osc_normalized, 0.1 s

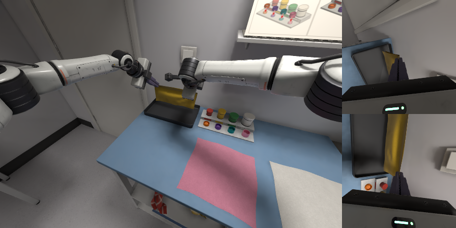R 718 -25 164, 72 -11 -68, 66 -18 73, 2. L 774 183 163, 67 -28 -68, 66 -18 73, 2. Base. Head 8 40. Camera 155 12 478, 76 11 -64, 14 -99 0

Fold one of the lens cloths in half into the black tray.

[0.048, -0.011, -0.001, -0.008, -0.028, 0.006, 0.94, 0.047, -0.013, -0.003, -0.008, -0.033, -0.004, 0.95, 0.000, 0.000, 0.000, 0.000, 0.000]
